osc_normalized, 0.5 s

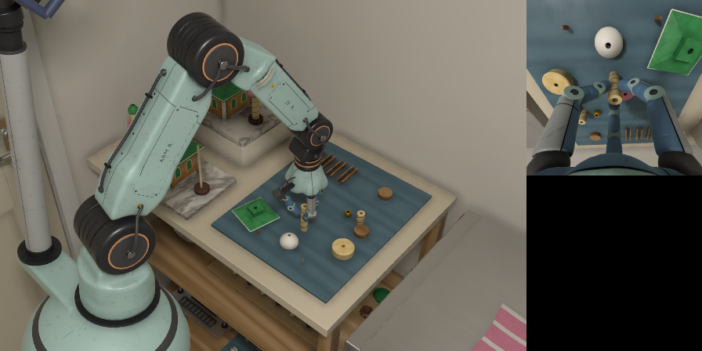R 417 -78 69, 0 0 -100, 50 86 0, 14, tips 0 -14 147, 13 7 147, -14 8 147. Base. Camera -419 -787 1180, 52 53 -67, 71 -70 0

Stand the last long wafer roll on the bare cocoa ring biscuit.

[-0.018, 0.035, 0.168, 0.000, 0.000, 0.000, 0.99, 0.000, 0.000, 0.000, 0.000, 0.000, 0.000, 0.000, 0.000, 0.000, 0.000, 0.000, 0.000]
